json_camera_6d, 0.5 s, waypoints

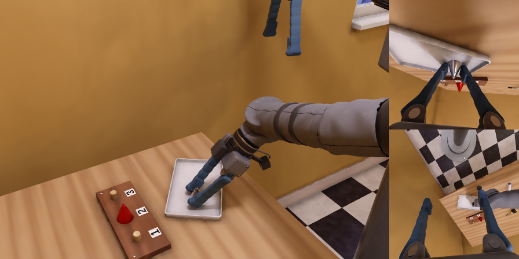R 204 -210 846, 1 84 54, 21 52 -83, 124. L 1 154 851, -61 70 37, 11 53 -84, 32. Camera 612, 0 -84 -54
{"right": {"position": [0.204, -0.210, 0.846], "rotation": [0.978, -0.115, 0.171, 0.206, 0.524, -0.826], "gripper": 0.124}, "left": {"position": [0.001, 0.154, 0.851], "rotation": [0.784, 0.472, 0.403, 0.110, 0.534, -0.838], "gripper": 0.032}}

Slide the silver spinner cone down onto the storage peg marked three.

{"right": {"position": [0.204, -0.210, 0.846], "rotation": [0.978, -0.116, 0.171, 0.206, 0.525, -0.826], "gripper": 0.124}, "left": {"position": [0.001, 0.150, 0.848], "rotation": [0.784, 0.471, 0.404, 0.110, 0.535, -0.838], "gripper": 0.032}}
